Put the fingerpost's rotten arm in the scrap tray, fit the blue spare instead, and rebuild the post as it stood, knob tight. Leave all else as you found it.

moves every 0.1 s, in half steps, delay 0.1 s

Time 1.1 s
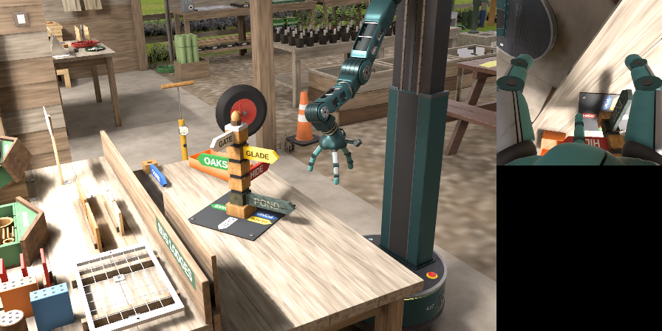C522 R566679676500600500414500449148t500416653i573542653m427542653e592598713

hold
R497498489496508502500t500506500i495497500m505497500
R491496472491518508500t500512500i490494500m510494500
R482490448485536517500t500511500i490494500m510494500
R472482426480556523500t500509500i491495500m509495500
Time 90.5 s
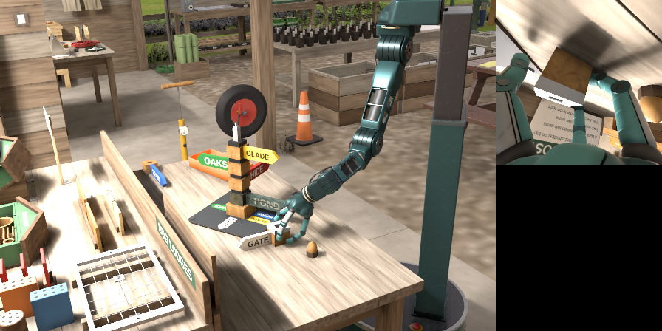C522 R517713624449581473543498410072t500412650i519511654m481511654e596652674

hold
hold
R508490499
R516480498
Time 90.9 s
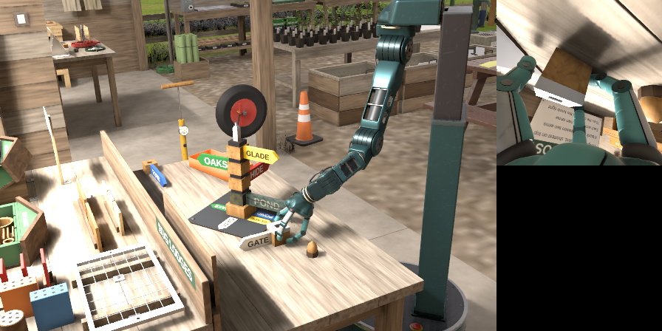C522 R518713624449581473543498410065t500420652i519511653m482511653e596652674

R523470504
R526460511497502499500
R527448513494504500500
R522438511488510503500
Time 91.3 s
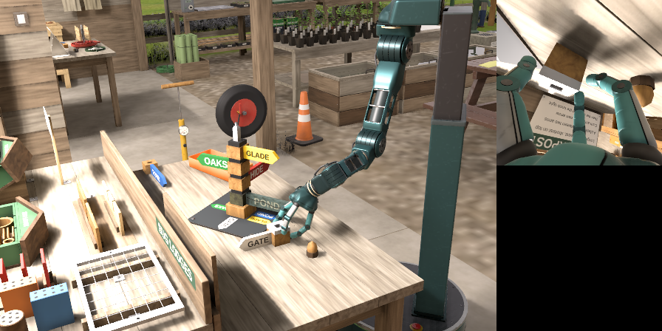C522 R522707625449581473543497410065t500420652i519511653m482511653e600654677

R507420506466528507500
R487406499444544512500
R470402501434554513500
R462406507432558512500
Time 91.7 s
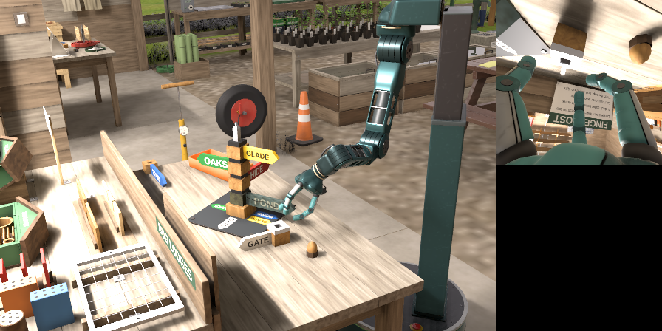C522 R523690626439571465525476406065t500420652i519511653m482511653e603657681

R455410516432558512500
R454414525432560512500
R456418535434562512500
R457424543434562512500
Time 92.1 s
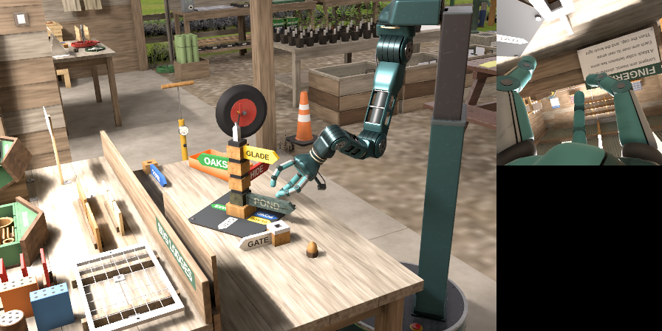C522 R514669629417545467491432428065t500420652i519511653m482511653e600656681

R459430553433562510500
R464436560435562509500
R470442566434564507500
R474450571433564505500
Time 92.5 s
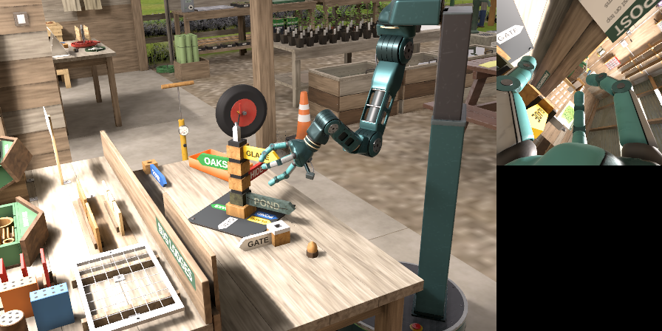C522 R505653641404528492474406478065t500420652i519511653m482511653e596655681

R480458573433564505500
R485466571433564505500
R491474568432562503500
R495480567432562502500
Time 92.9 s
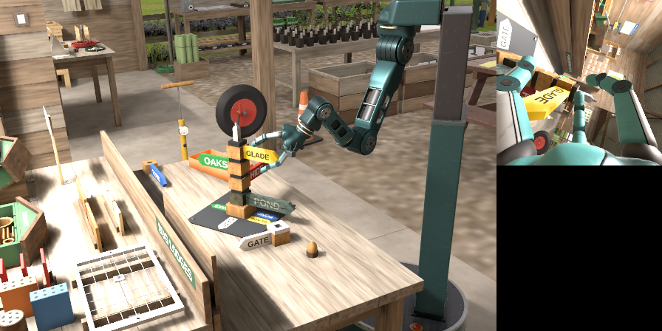C522 R500644655406528520479407531065t500420652i519511653m482511653e591653682

R497486562431560500500
R497492557431560500500
R497496551429560500500
R496498545427558501500
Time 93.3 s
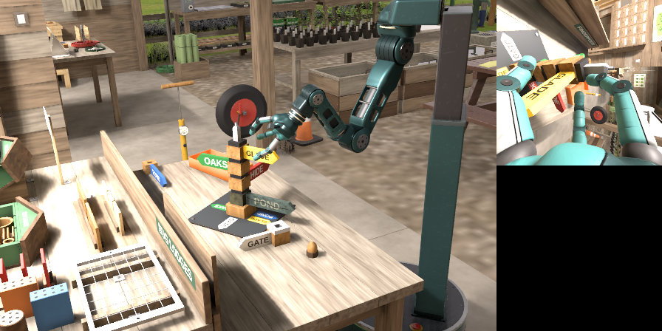C522 R500641671423547544510441580065t500420652i519511653m482511653e585651684

R492504540427554501500
R484510536433548499500
R480518530450536499500
R478524522470520501500
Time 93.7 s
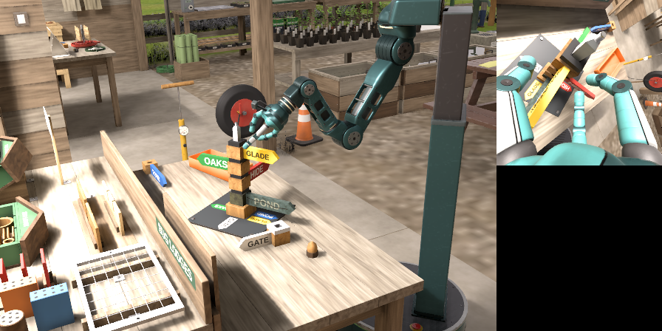C522 R498642680441570540546488588065t500420652i519511653m482511653e580650689

R487518512487508501500
hold
R500500500
hold
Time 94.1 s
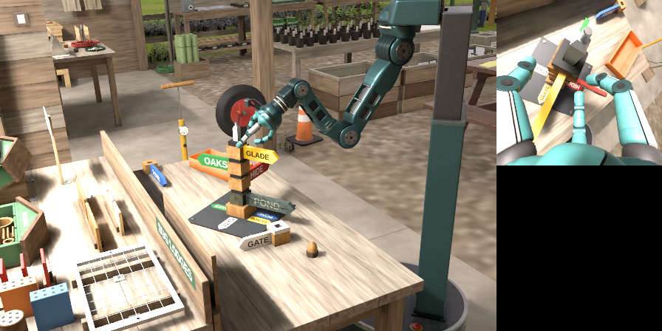C522 R495646683445576535554500584065t500420652i519511653m482511653e579650693

R498502501
R491510506
R485520510
R482526514
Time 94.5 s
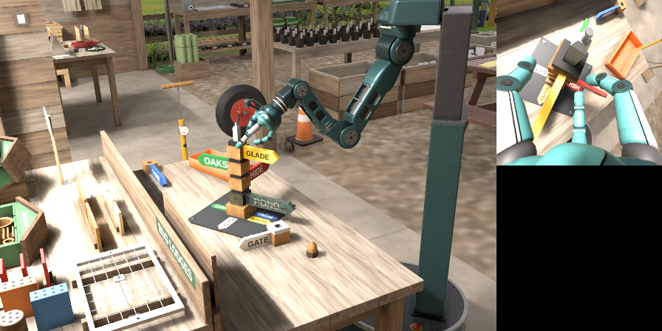C522 R494647683445576535554500584065t500420652i519511653m482511653e579650693

R480530515
R479528513
R480526510
R483520505
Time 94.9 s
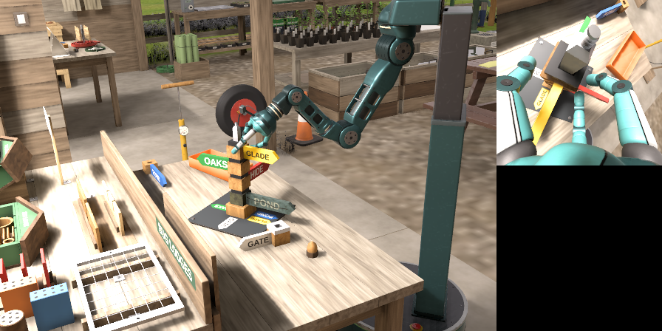C522 R490653686445576535554500584065t500420652i519511653m482511653e580651695

R485514500
R491506499
hold
hold
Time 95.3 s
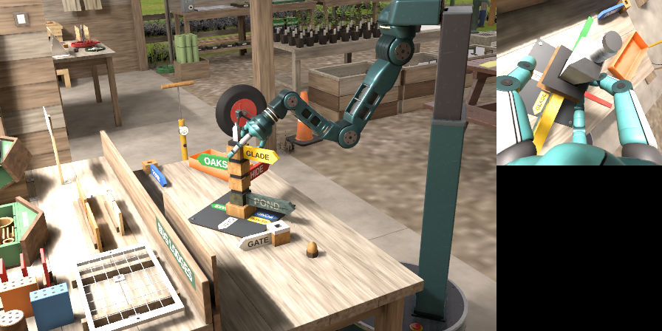C522 R487656687445576535554500584065t500420652i519511653m482511653e580651696

Rt500511501i494496500m506496500
Rt500531504
Rt500534503
Rt500531499i493496498m506497498
Rt500534497i490495497m508495497
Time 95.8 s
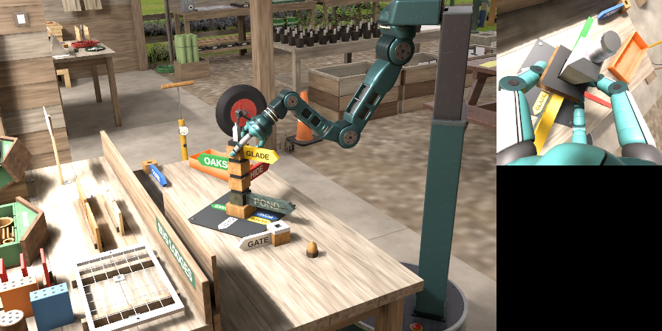C522 R487656687445576535554500584049t500437655i515509654m485509654e580651696

Rt500534496i487493494m511494494
Rt500534496i485491492m514492492
Ri483490491m515491491
Ri483490490m517490490
hold
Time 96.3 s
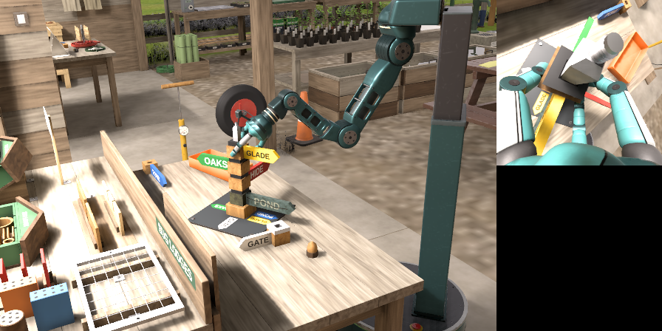C522 R487656687445576535554500584046t500440655i515508654m485509654e580651696

hold
R500480500
R500458500
R500436500
R501428502
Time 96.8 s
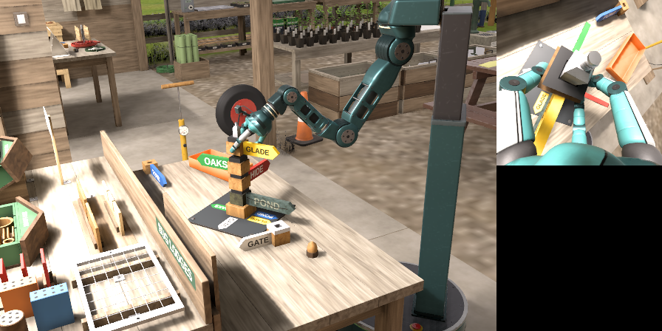C522 R487651687445576535554500584046t500440655i515508654m485509654e578650695

R501422502
R500422500
R502422499
R502426499
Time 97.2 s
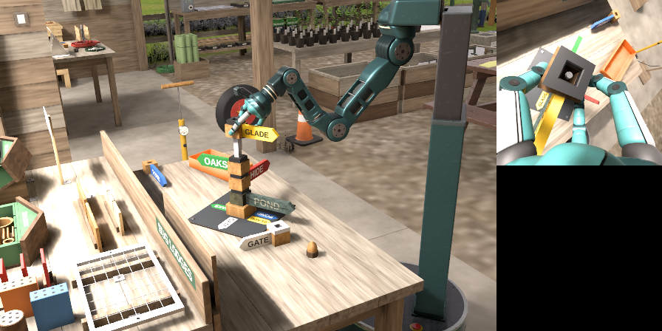C522 R487636687445576535554500584046t500440655i515508654m485509654e569643693

R500438500
R500454500
R500474500
hold
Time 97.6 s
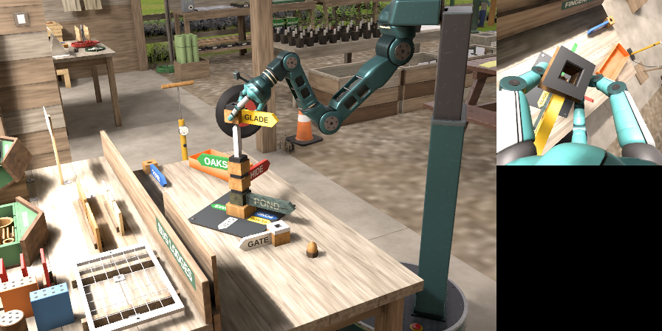C522 R487622687445576535554500584046t500440655i515508654m485509654e562635691

hold
hold
hold
R507488491500494500500
R513480478500488500500
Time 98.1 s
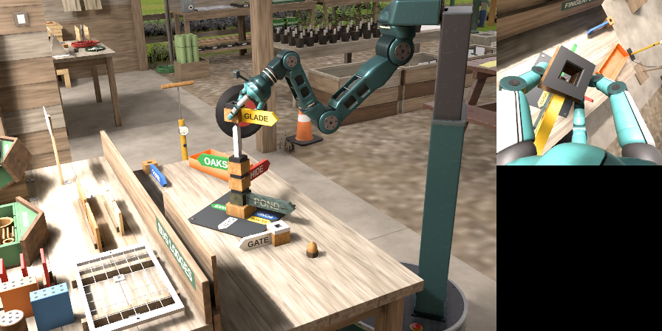C522 R487622687445576535554500584046t500440655i515508654m485509654e562634691

R521488461498478501500
R530504447498468501500
R540522432499462498500
R547536423499458498500
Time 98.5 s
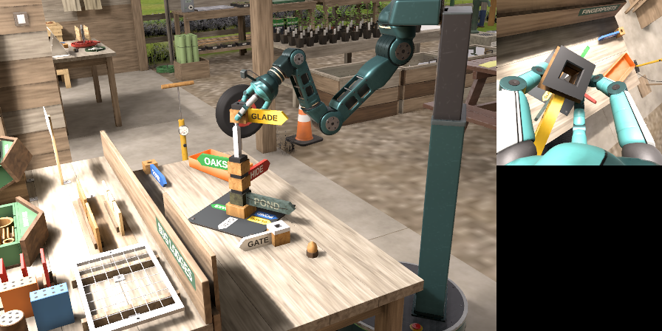C522 R491620679440575526540500592046t500440655i515508654m485509654e563635689

R552548415500454500500
R554556409500454500500
R554558409499456498500
R555562411499458498500
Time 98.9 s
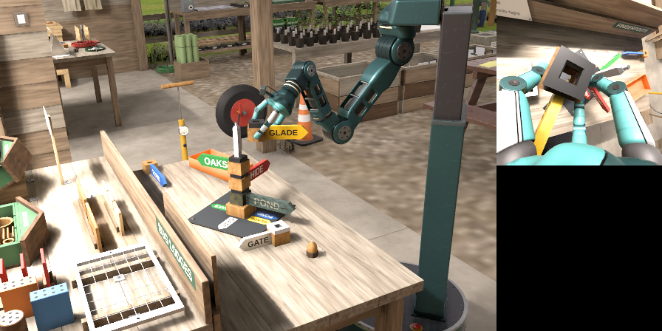C522 R503632657435576502503500600046t500440655i515508654m485509654e572643687

R554564414499460498500
R554564414499460498500
R554566414498462501500
R554568416498464501500
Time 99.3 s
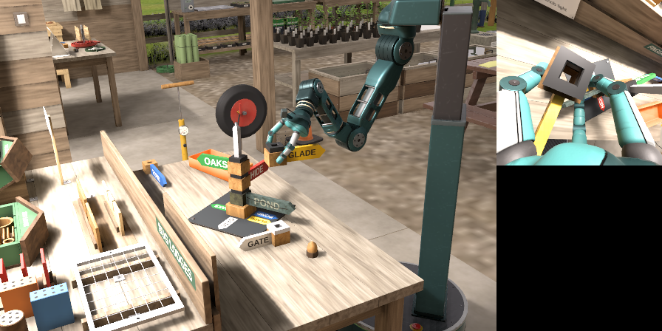C522 R515646637437576483473499596046t500440655i515508654m485509654e583651686

R555568417499466498500
R555568417499468498500
R554568416499470498500
R553570418500470500500
